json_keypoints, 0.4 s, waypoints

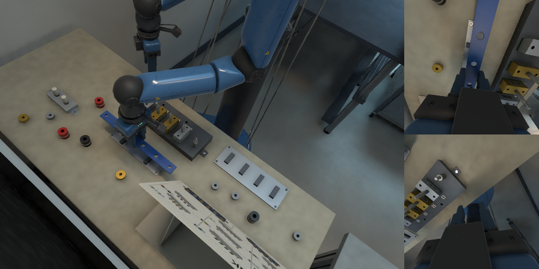R 281 -41 922, 0 0 -100, 0 -100 0, 36. L 395 211 869, 0 0 -100, -86 -51 0, 29. Base. Camera 444 647 1588, -29 -46 -84, -93 36 13
{"right": {"points": [281.6, -41.2, 1042.1, 281.4, -12.7, 922.2, 281.6, -68.9, 922.0]}, "left": {"points": [395.0, 211.4, 989.3, 374.0, 198.8, 869.3, 416.4, 223.8, 869.3]}, "base": [0.0, 0.0, 0.000]}

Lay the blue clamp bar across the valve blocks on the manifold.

{"right": {"points": [280.8, -41.4, 1042.4, 280.7, -12.9, 922.5, 280.9, -69.1, 922.3]}, "left": {"points": [314.3, 164.1, 1064.9, 297.7, 154.3, 944.9, 330.9, 173.8, 944.9]}}
